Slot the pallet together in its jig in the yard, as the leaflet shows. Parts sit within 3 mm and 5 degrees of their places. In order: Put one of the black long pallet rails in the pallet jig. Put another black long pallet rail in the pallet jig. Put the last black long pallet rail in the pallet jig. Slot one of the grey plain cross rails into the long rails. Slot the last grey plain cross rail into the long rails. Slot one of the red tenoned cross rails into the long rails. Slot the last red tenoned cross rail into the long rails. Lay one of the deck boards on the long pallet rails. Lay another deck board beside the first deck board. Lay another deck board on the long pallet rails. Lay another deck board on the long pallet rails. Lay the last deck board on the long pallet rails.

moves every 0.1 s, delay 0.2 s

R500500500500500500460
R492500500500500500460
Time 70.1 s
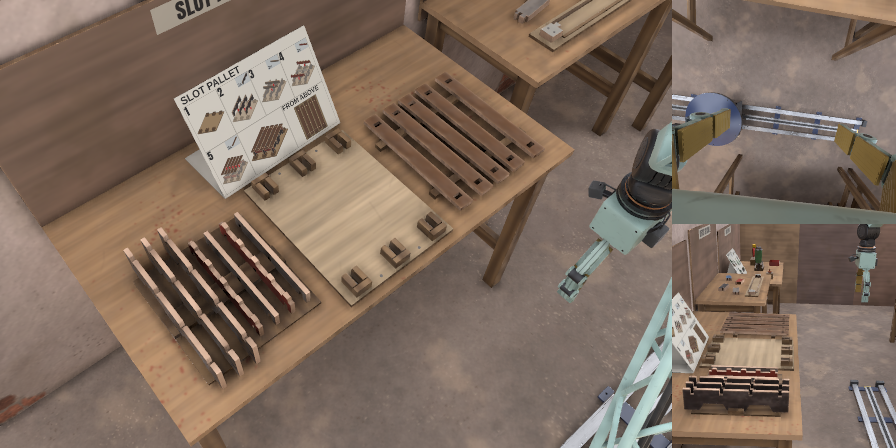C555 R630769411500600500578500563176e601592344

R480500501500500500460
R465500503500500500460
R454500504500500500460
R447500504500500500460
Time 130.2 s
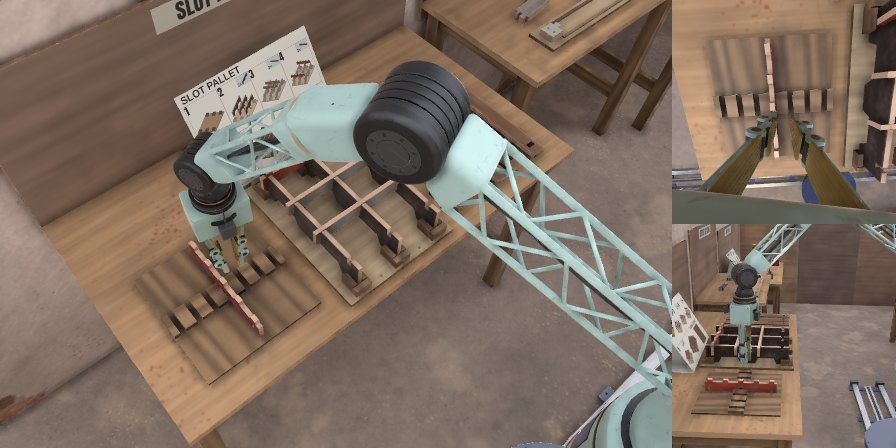C555 R439805434500600501584499554024e520646391

R499518498499495501500
R500507501
hold
hold
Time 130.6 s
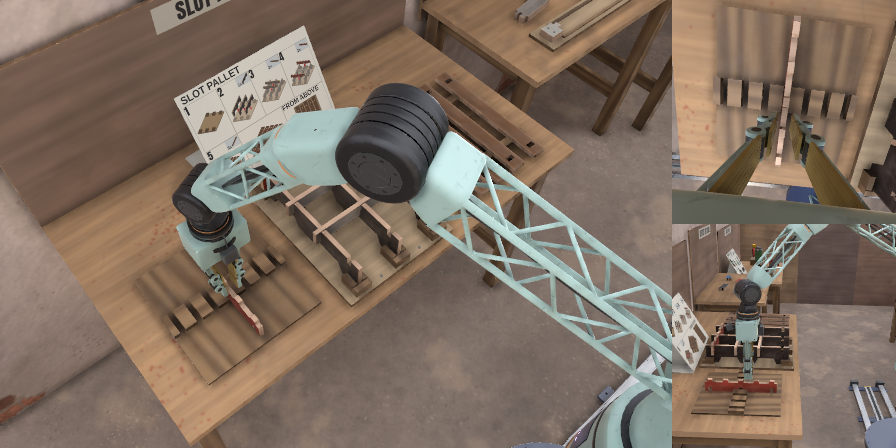C555 R438814432500600500578500563024e517651391

R500500500500500500500
R500504500
R500511500
R500517500
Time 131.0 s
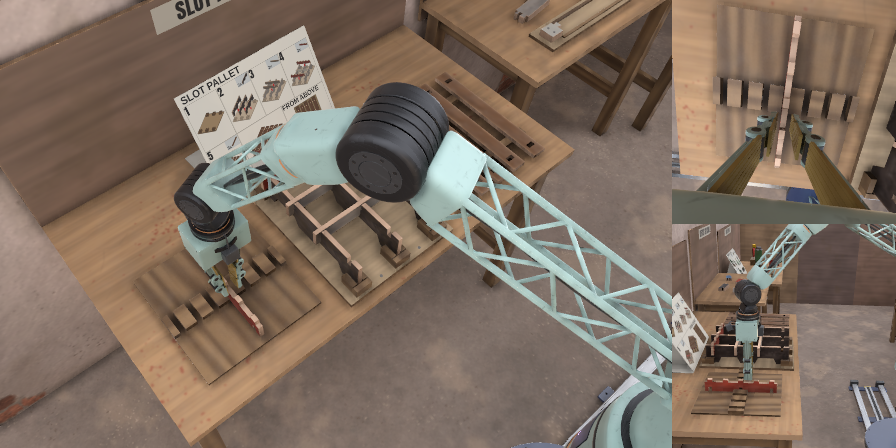C555 R438815432500600500578500562024e517651392

R500520500
R500519500
R500517500
R500512500
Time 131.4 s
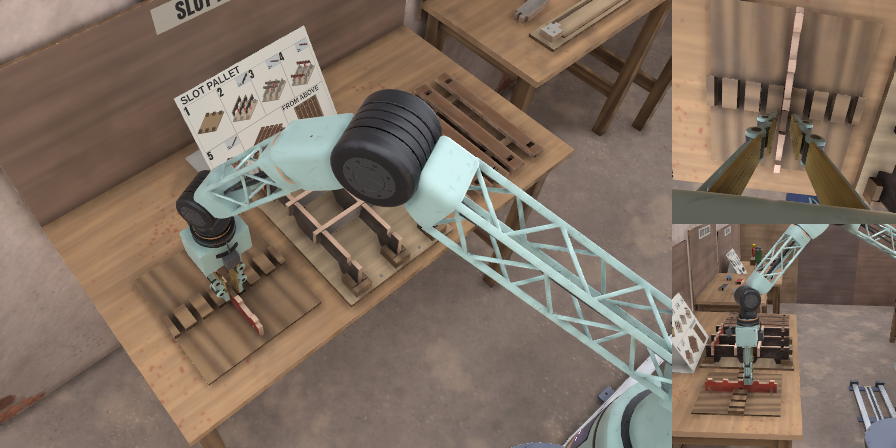C555 R438821432500600500578500562024e515657393

hold
R500500500
hold
R500500500500500500476
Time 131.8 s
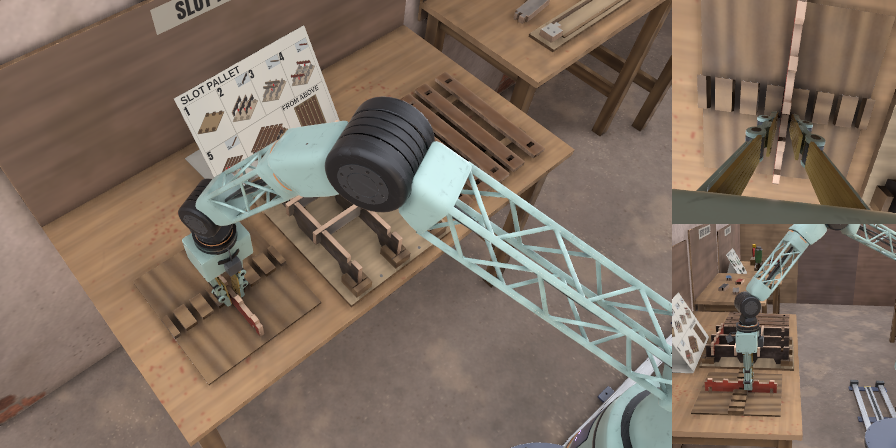C555 R438826432500600500578500562024e514659393

hold
hold
hold
hold
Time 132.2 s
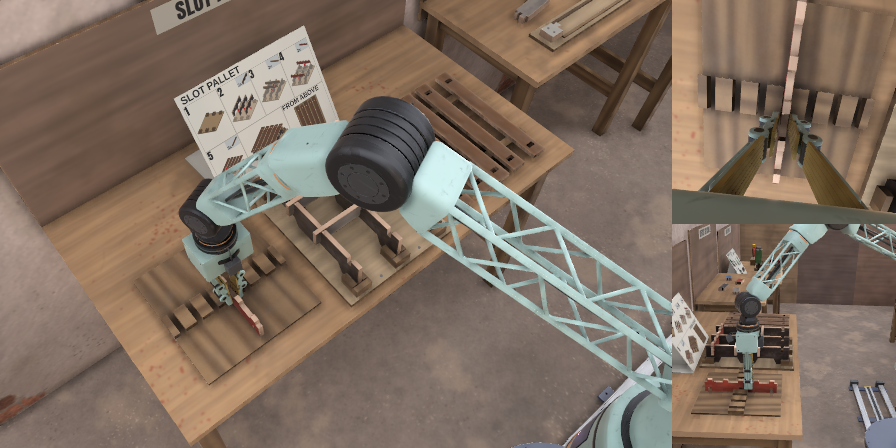C555 R439826432500600500578500562011e514659393

hold
R500495500
R500485500
R501473500500503500500
R503463501500507500500
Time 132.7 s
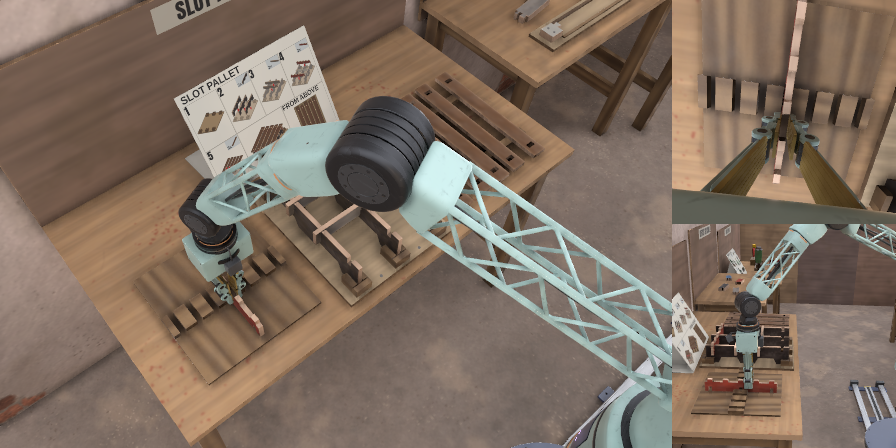C555 R438823432500600500578500562011e515657393

R507459503500512499500
R513457504499516499500
R521461507499518499500
R529467510499519499500
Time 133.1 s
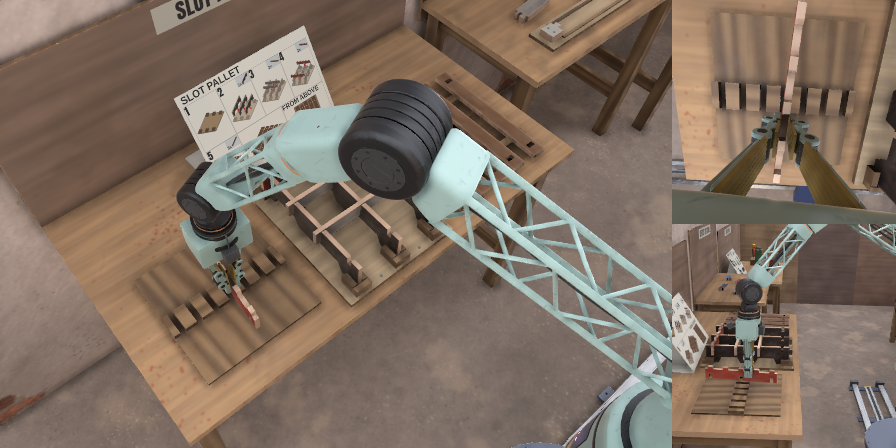C555 R441808432499600501586500551011e521644391

R535476512499519499500
R540485514499518499500
R542492515500518499500
R543497515500519498500
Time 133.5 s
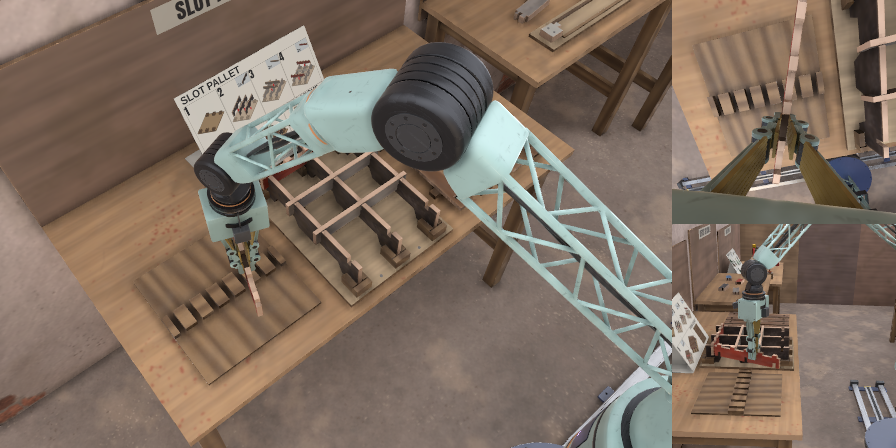C555 R456795437498600500598502522011e533631393

R543499515500519498500
R543500516500518498500
R544500515499518498500
R543500515500519499500
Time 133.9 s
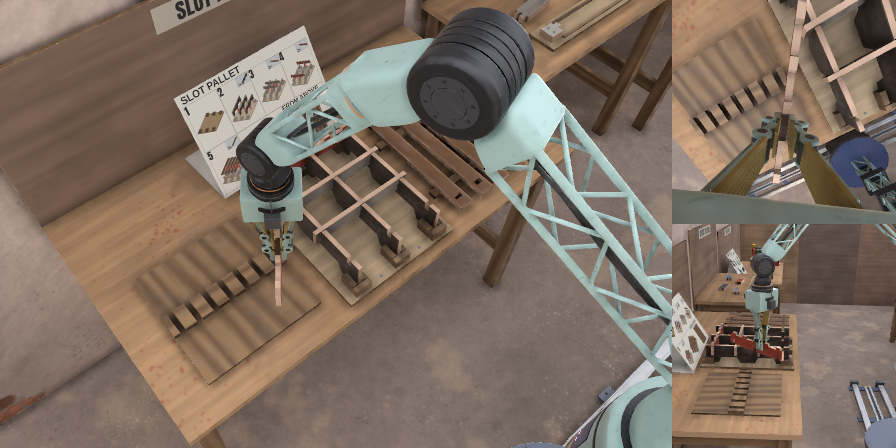C555 R475794444499600500600501493011e542623398

R544499515500519499500
R543499515500518498500
R543500515500518498500
R543500515500519498500
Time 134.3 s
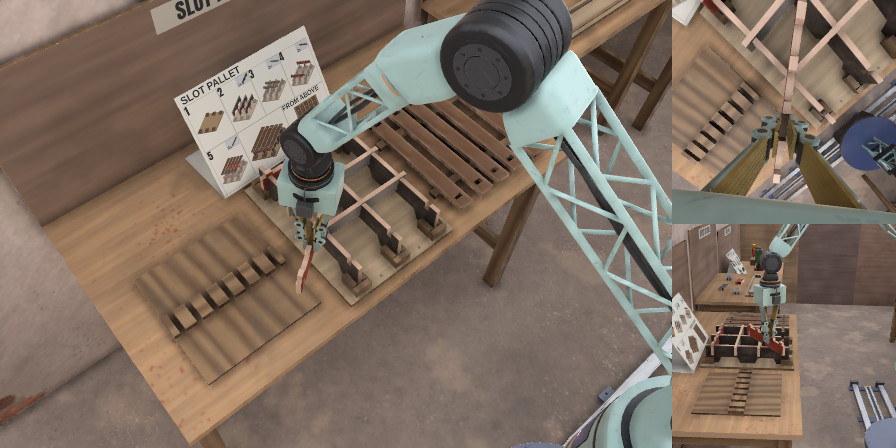C555 R492794449498600500595502468011e553617403

R543500515500519499500
R543500515500518499500
R543503515500518498500
R542506514500518498500
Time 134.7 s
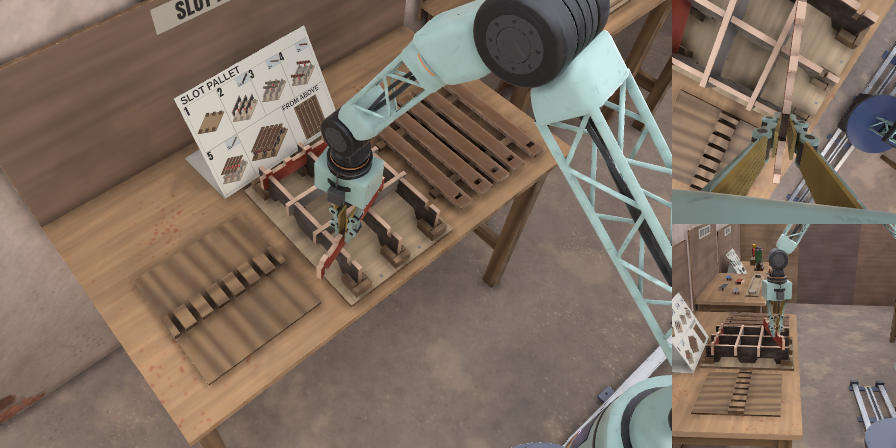C555 R511794455498600500582501442011e563613408

R533510511500515498500
R520515507500511499500
R509513503500506498500
R502507501501502498500
